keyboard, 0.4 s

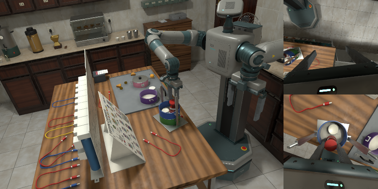R 120 772 1104, 0 100 0, -50 0 86, 52. L 389 610 755, 0 100 0, 50 0 -87, 128. Base. Camera 915, -6 53 84, 99 11 0

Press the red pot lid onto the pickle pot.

R> a3 f23 w2 q1 x10
